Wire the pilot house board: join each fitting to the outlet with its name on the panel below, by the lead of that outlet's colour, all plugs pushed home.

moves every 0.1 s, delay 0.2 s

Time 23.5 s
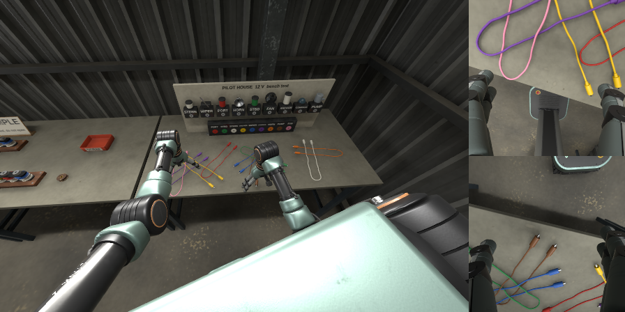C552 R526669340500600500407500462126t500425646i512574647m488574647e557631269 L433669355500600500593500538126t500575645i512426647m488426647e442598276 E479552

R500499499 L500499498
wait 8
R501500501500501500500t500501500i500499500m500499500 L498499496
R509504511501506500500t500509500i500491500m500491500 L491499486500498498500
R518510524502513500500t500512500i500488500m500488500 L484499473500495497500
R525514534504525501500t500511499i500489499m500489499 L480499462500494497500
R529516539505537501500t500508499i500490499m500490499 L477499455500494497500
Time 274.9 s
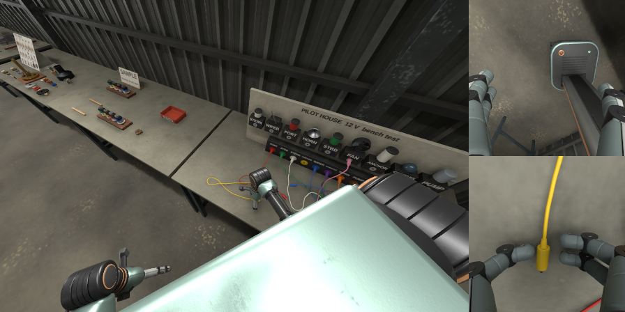C554 R523699325500600500505500600027t500477630i512522631m488521631e559631255 L423667242501600500593499537126t500575645i512426647m488426647e451622169 E474553

R503502497499509492500
R503501497499509493500
R502500498499506496500
R502500498500502498500
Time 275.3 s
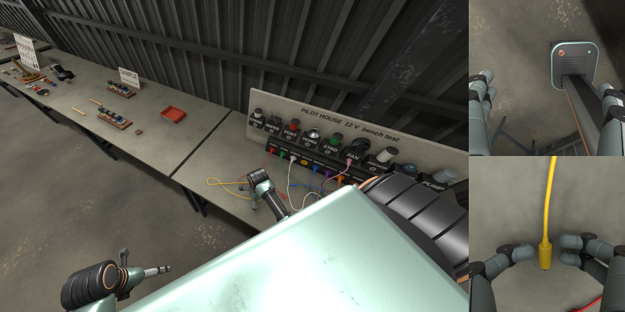C554 R525700324507600499514500599027t500478630i512521631m488521631e556631255 L423667242501600500593499537126t500575645i512426647m488426647e451622170 E474553

hold
R501500499t500504500i500496500m500496500
Rt500505500i500495500m500495500
Ri500495500m500495500
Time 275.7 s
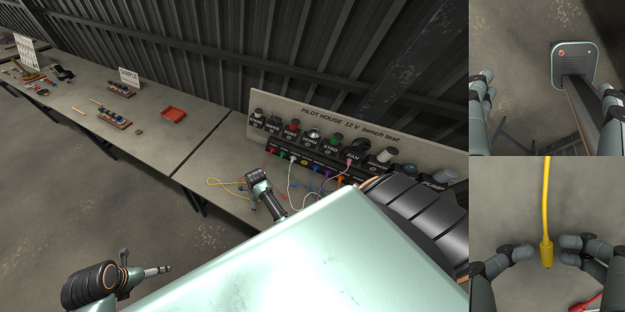C554 R525700324511599498520500598027t500478630i512520630m488521631e554631254 L423667242501600500593499537126t500575645i512426647m488426647e451622169 E474553

Rt500503500i500495500m500495500
Rt500503500i500495500m500495500
Rt500503500i500496501m500495500
Rt500504500i500496501m500495500
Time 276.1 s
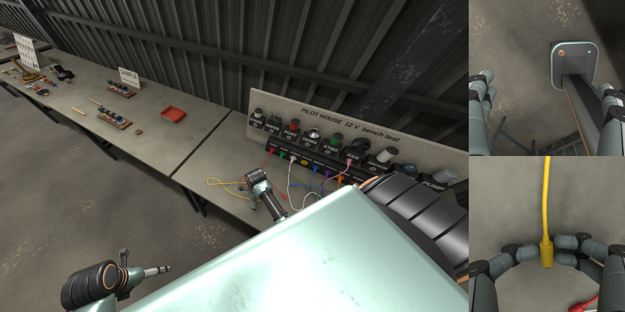C554 R525700324511599498519500598016t500482630i512515630m488516631e554631254 L423667242501600500593499537126t500575645i512426647m488426647e451622169 E474553

Rt500503497i500497498m500497498
Rt500513491i500490493m500490493
Rt500520484i500483488m500483488
Rt500517488i500485491m500485491
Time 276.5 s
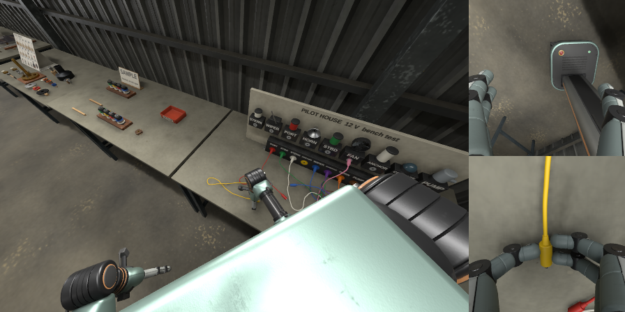C554 R525700324511599498519500598011t500485630i512512631m488512631e554631255 L423667242501600500593499537126t500575645i512426647m488426647e451622170 E474553

R500495500t500516491i500486493m500486493
R500491500
R501485500t500516490i500485492m500485492
R501482499t500517489
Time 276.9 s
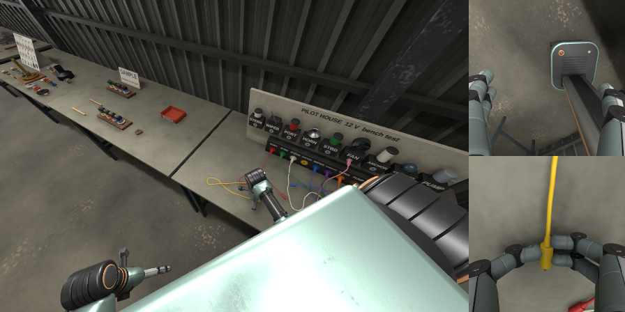C554 R525699324511599498519500598007t500487628i512511629m488511629e554631254 L423667242501600500593499537126t500575645i512426647m488426647e451622169 E474553

R500488499
R500495499
hold
hold
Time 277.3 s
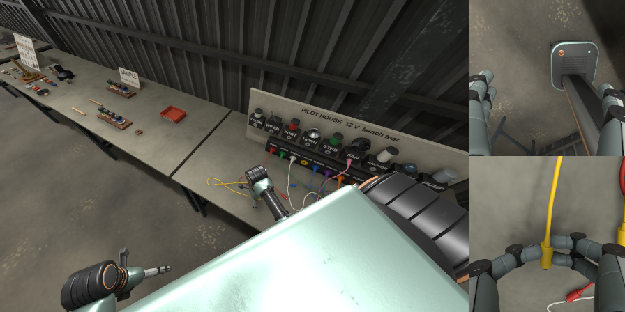C554 R525694324511599498519500598007t500487628i512510630m488511630e555631254 L423667242501600500593499537126t500575645i512426647m488426647e451622170 E474553

hold
hold
R500490500500497500500
R500480500500492500500
R500477500500482500500
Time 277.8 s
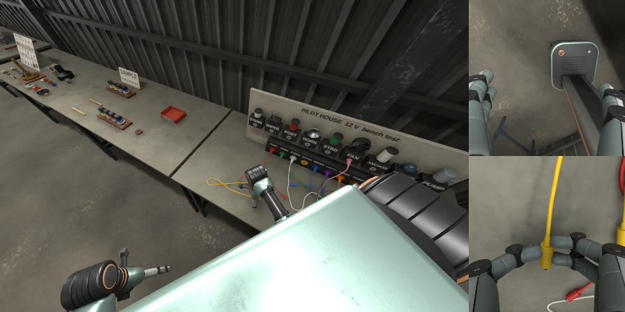C554 R525693324511599498519500598007t500487628i512511630m488511630e555631254 L423667242501600500593499537126t500575645i512426647m488426647e451622169 E474553

R501479499499474500500
R501481499499471500500
R500483499500473500500
R500485499500478500500
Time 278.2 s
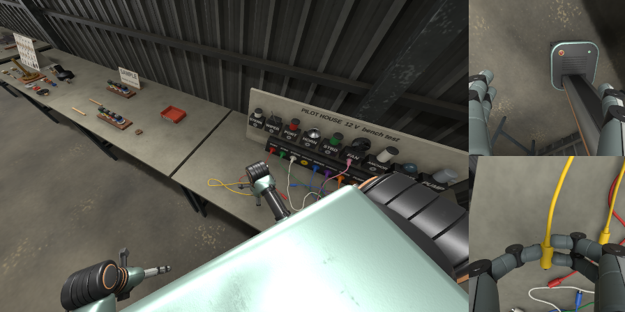C554 R526684324511599501490500599007t500487628i512511630m488511630e555631253 L423667242501600500593499537126t500575645i512426647m488426647e451622170 E474553

R500487499500483500500
R500493499500491500500
hold
hold
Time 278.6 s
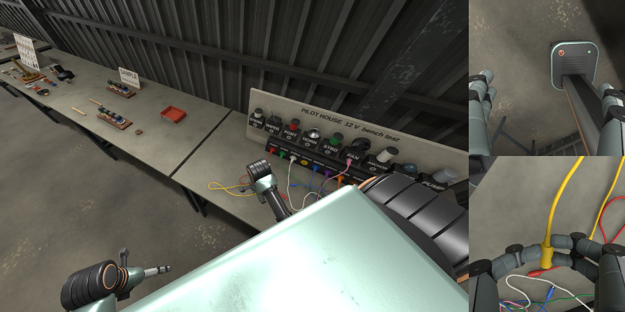C554 R525678324510599504461500592007t500487628i512511630m488511630e554631251 L423667242501600500593499537126t500575645i512426647m488426647e451622170 E474553

hold
R501499500
B500500499
B499497489
B497491472
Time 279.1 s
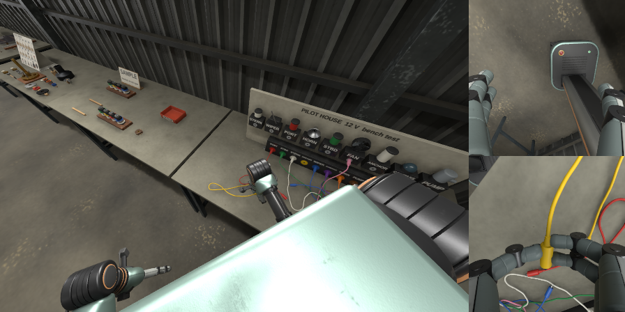C554 R525678324510599504460500592007t500487628i512511630m488511630e554631251 L423667242501600500593499537126t500575645i512426647m488426647e451622169 E474553

B495485455
B494482444
B494481442
B494483449
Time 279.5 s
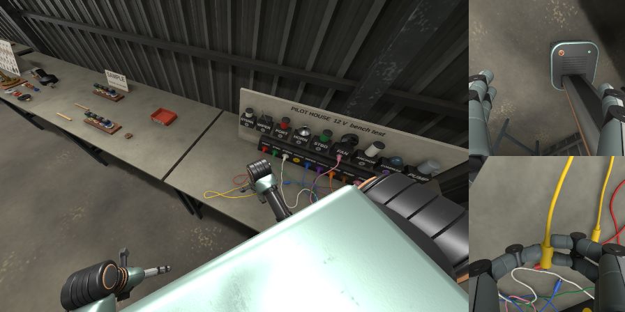C554 R526678324511599504460500592007t500487628i512511630m488511630e556631252 L424668243502600500593498537126t500575645i512426647m488426647e453622170 E474553

B496488463
B498495481
hold
hold
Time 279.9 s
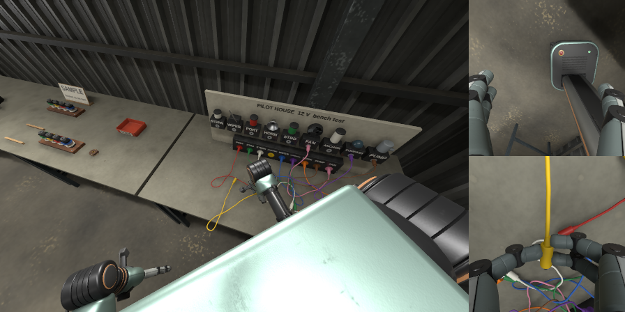C554 R525679324510599504460500592007t500487628i512511630m488511630e553631250 L422667242501600500593499537126t500575645i512426647m488426647e450622169 E474553

hold
R501500500
hold
hold
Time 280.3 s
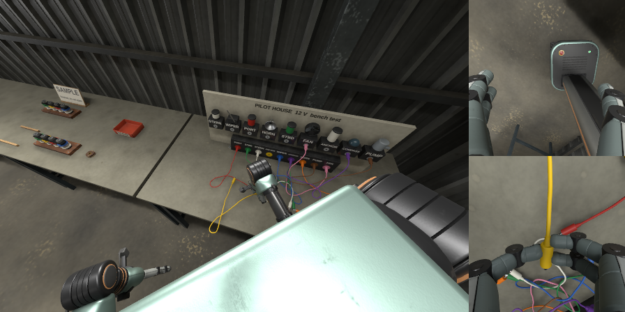C554 R526678324511599504460500592007t500487628i512511630m488511630e556631252 L424668243502600500593498537126t500575645i512426647m488426647e452622170 E474553

hold
hold
R505492513500498500500
R511484528500495500500
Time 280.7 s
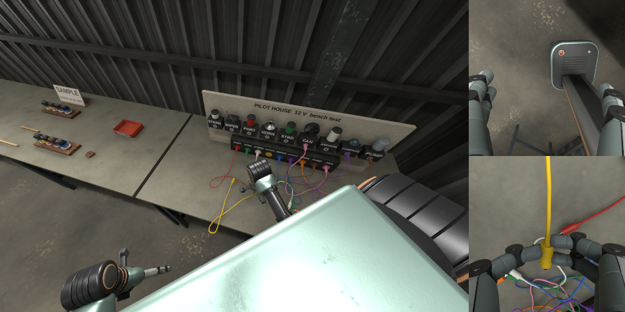C554 R525678324510599504460500592007t500487628i512511630m488511630e554631251 L423667242501600500593499537126t500575645i512426647m488426647e451622169 E474553

R517477542500489500500
R520473549500484501500
R522470553500480501500
R522470553499478501500
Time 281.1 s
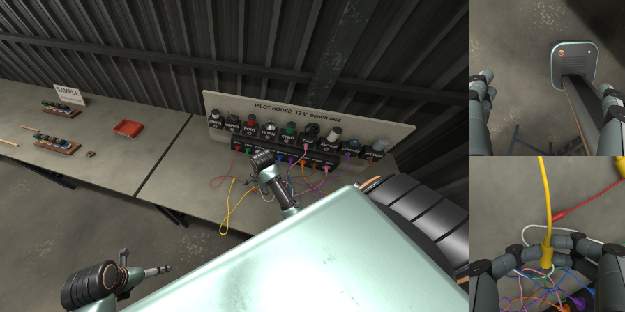C554 R529673334510599505453500588007t500487628i512511630m488511630e562631264 L423667243501600500593499537126t500575645i512426647m488426647e451622170 E474553

R521470553499476500500
R521473552500475500500
R518492545500475501500
R515515536500475501500
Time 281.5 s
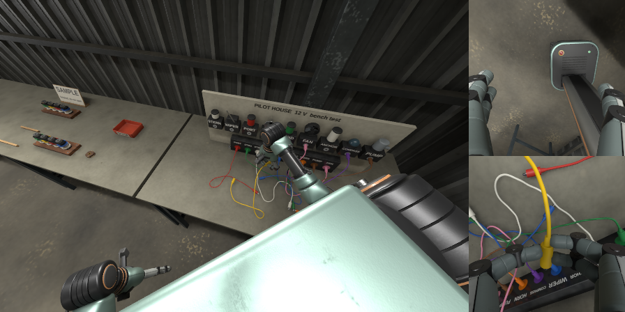C554 R538660357507600507428501569007t500487628i512511630m488511630e573623288 L423667242501600500593499537126t500575645i512426647m488426647e451622169 E474553

R509539521500476501500t500518488i500484490m500483491
R504555507501478500500t500520486i500482489m500481489
R502560503501481500500t500522483i500480487m500480487
R502556506501485500500t500523482i500479486m500479486
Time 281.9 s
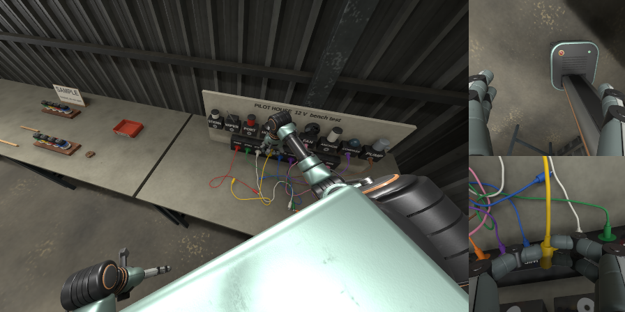C554 R544666373503600507408500538007t500487628i512511630m488511630e575618297 L423667242501600500593499537126t500575645i512426647m488426647e451622169 E474553

R502543511501491500500
R503529513
R503514508
hold
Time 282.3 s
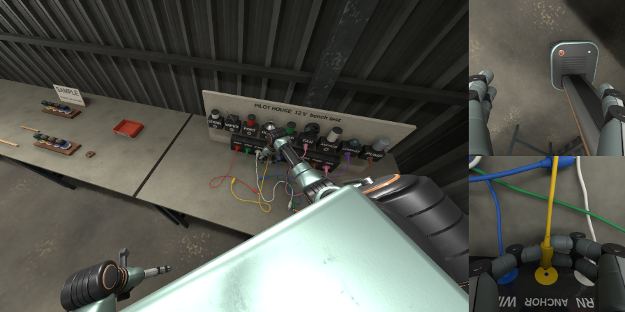C554 R545688377501600508402500517006t500487628i512510630m488511630e568621297 L423667242501600500593499537126t500575645i512426647m488426647e451622169 E474553

hold
R500498498
hold
hold
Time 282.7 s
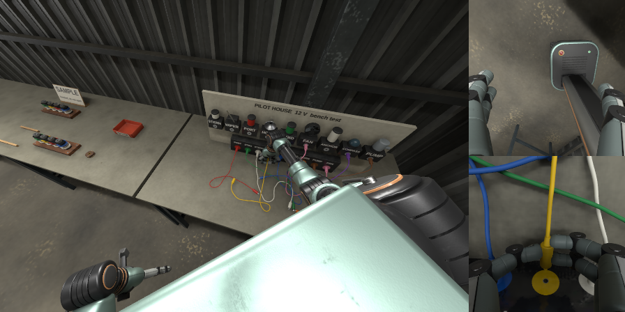C554 R546692379501600509401500517006t500487628i512510630m488511630e566620298 L423667242501600500593499537126t500575645i512426647m488426647e451622169 E474553

hold
hold
R500499503
R501498507
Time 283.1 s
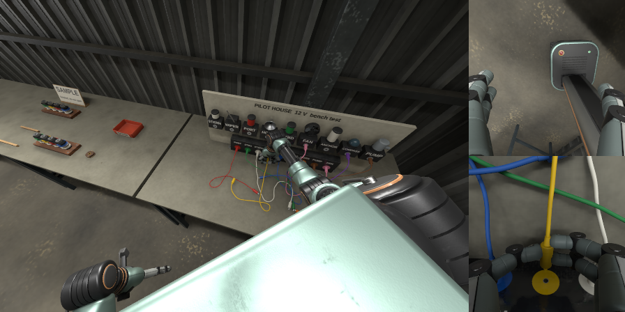C554 R546692379501600509401500517006t500487628i512510630m488511630e566620299 L423667242501600500593499537126t500575645i512426647m488426647e451622169 E474553

R501498509
R502499509
R502499508
R502498507
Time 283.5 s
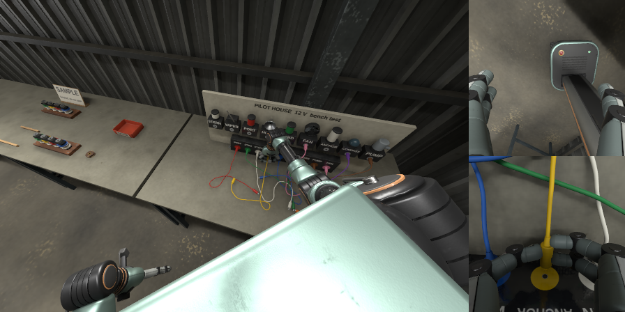C554 R546692382501600509401500517006t500487628i512510630m488511630e565619301 L423667242501600500593499537126t500575645i512426647m488426647e451622169 E474553

R503498507501499499500
R503497507503499499500
R502497509504500499500
R503496511504500499500
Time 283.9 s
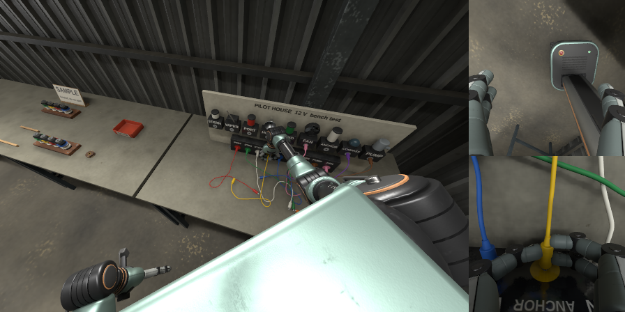C554 R547692386502600509401500517006t500487628i512510630m488511630e563617304 L423667242501600500593499537126t500575645i512426647m488426647e451622169 E474553

R503496512
R503496510
R503496510
hold
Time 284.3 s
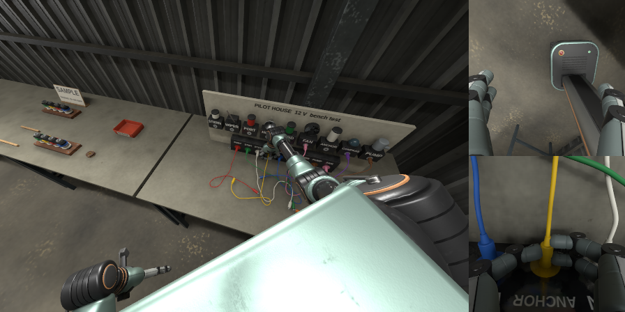C554 R548692388503599512401501516006t500487628i512510630m488511630e563617306 L423667243501600500593499537126t500575645i512426647m488426647e451622170 E474553

R501497507
R500498503
R500499501
R499499499
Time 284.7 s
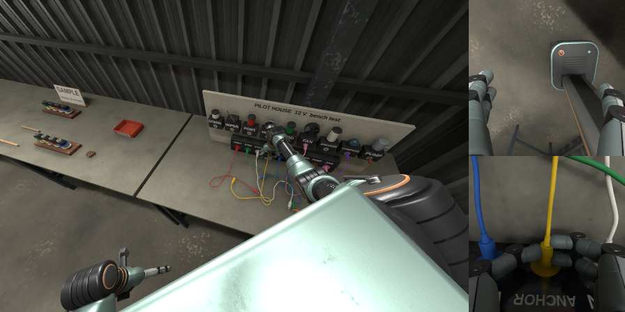C554 R548692388503599512401501516006t500487629i512510630m488511630e563617306 L423667243501600501593498537126t500575645i512426647m488426647e451622170 E474553

R499499499
hold
hold
Rt500521484i500481488m500481488
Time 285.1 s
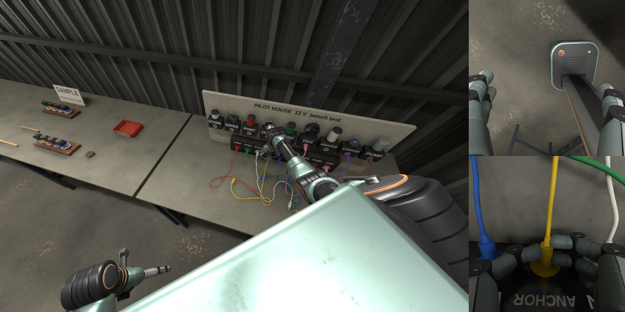C554 R548692387503599513401501516006t500487629i512510630m488511630e564618304 L423667242501600500593499537126t500575645i512426647m488426647e451622169 E474553

Rt500510493i500492494m500492494
Rt500496500i500506499m500505499
Rt500490502i500511500m500510500
Rt500490502i500512501m500511501
Ri500508501
Rt500498500i500503501m500503501
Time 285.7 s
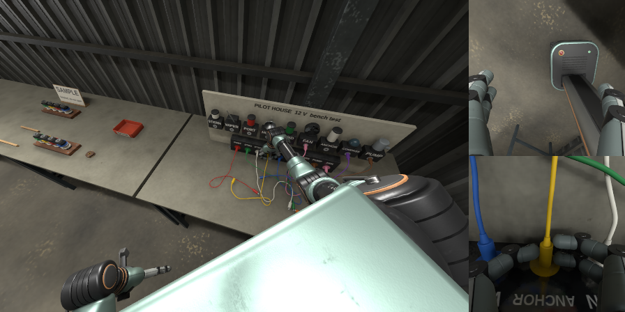C554 R547692387503599513401501516019t500481630i512517630m488517630e563618304 L423667242501600500593499537126t500575645i512426647m488426647e451622169 E474553

Ri500499500
R500493495t500501499i500499500m500499500
R498481488
R495467481500501500500
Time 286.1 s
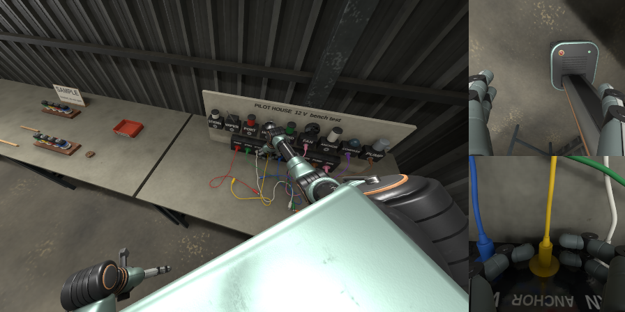C554 R547692387503599513401501516028t500477630i512521631m488522631e564618304 L423667242501600500593499537126t500575645i512426647m488426647e451622169 E474553

R493456476500502500500
R493447478500503501500
R495441488500504500500
R486448496500504500500
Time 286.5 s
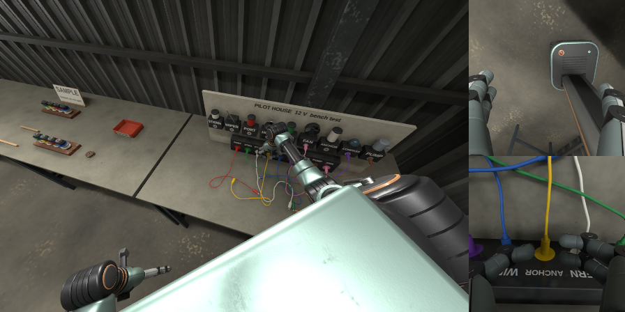C554 R545677379503599514402500518027t500478629i512521631m488521631e570620297 L423667242501600500593499537126t500575645i512426647m488426647e451622169 E474553

R466466500500504500500
R450491500499505500500
R443511500499505500500
R442522498500505500500
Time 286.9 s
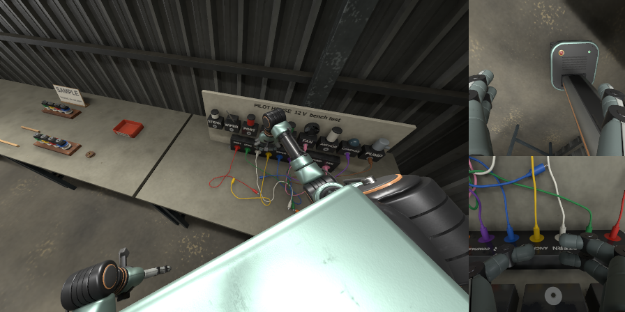C554 R535659378503599514403500524027t500478629i512521631m488521631e568619299 L423667242501600500593499537126t500575645i512426647m488426647e450622169 E474553

R442526498501505500500
R445525498501504500500
R446524498501503500500
R453521499501503500500
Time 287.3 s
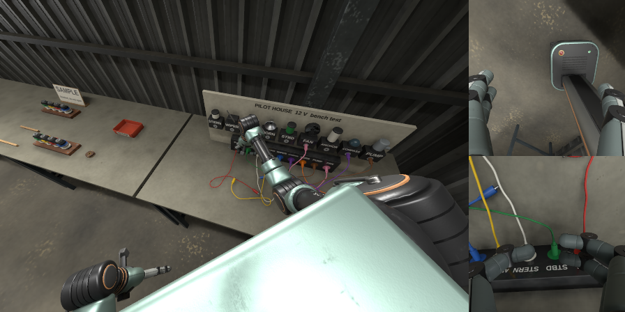C554 R511669377505599513405500531027t500478629i512521631m488521631e544622298 L423667242501600500593499537126t500575645i512426647m488426647e452622169 E474553

R463517499
R477510499
R491504499
hold
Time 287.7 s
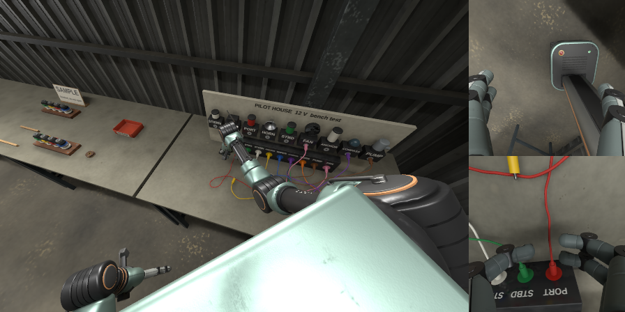C554 R493678376506599513406501534027t500478629i512521631m488521631e528619298 L423667242501600500593499537126t500575645i512426647m488426647e452622169 E474553

hold
hold
hold
hold
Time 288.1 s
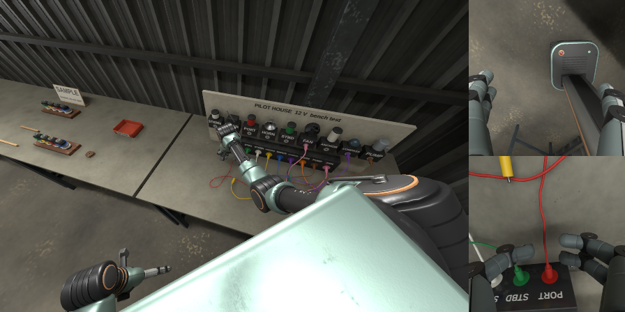C554 R491679377505599514406500534027t500478629i512521631m488521631e526618298 L423667242501600500593499537126t500575645i512426647m488426647e451622169 E474553

R501499499
hold
hold
hold
B496501500
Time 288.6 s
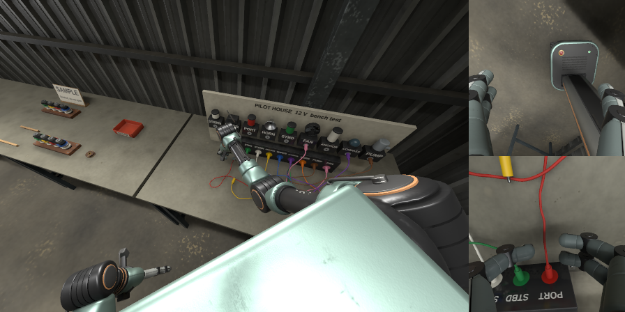C554 R491679376505599514406500534027t500478629i512521631m488521631e526618298 L423667242501600500593499537126t500575645i512426647m488426647e452622169 E474553

B484505499
R501498498 B469510498
B457514498
B454515498
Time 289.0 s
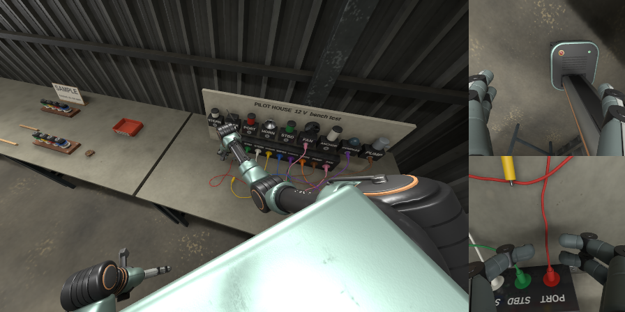C554 R492679375505599513406501534027t500478629i512521631m488521631e526618297 L424667241501600500593499537126t500575645i512426647m488426647e452621167 E474553

B460513498
B474508498
hold
hold
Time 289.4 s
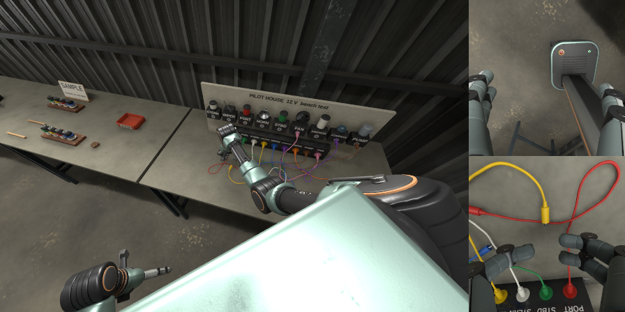C553 R491677378505599515406500534027t500478629i512521631m488521631e525619303 L423667244501600501593498537126t500575645i512426647m488426647e451622174 E474553

hold
hold
hold
hold
